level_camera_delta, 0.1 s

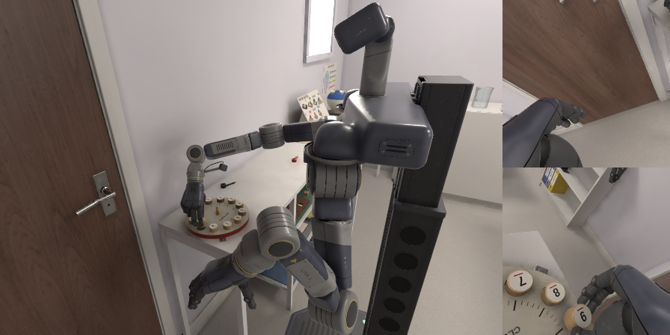R -206 578 810, 0 100 0, -4 0 -100, 24, tips 15 26 124, 23 66 125, 5 63 126, -10 43 56, -22 41 51. L -75 500 410, 0 100 0, 97 0 -23, 96, tips 15 12 123, 21 -106 124, 4 -106 125, -13 -107 122, -28 -104 102. Base. Camera 1430, -2 42 91, 100 4 0

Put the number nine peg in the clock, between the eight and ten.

R500500500500499500485t502525492i498488496m500487494r500500500l500500500 L500500500 B500500500
